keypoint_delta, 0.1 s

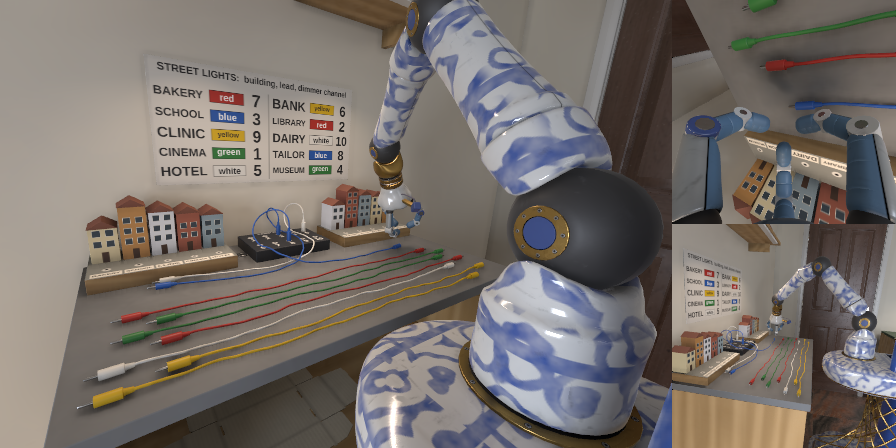R 194 223 849, 31 89 34, -95 28 13, 31, tips 0 -26 133, 20 11 133, -19 11 133. Base. Camera 279, 1 25 97, 100 -4 0

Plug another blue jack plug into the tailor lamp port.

R496500498488507499500508473t500503500i499500500m501500500 B500500500
